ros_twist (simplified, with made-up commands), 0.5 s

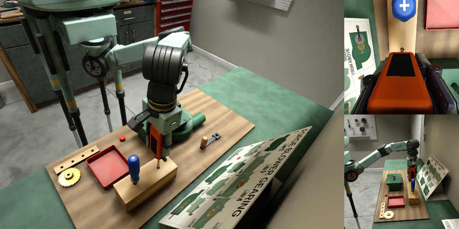R 747 -93 199, 0 1 -100, -100 3 0, 41. Camera 994 -318 623, -51 54 -68, 67 74 8

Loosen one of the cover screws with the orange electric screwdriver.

twist: {linear: {x: -0.060, y: 0.022, z: 0.125}, angular: {x: 0.00, y: 0.00, z: 0.00}}
gripper: {position: 0.032}
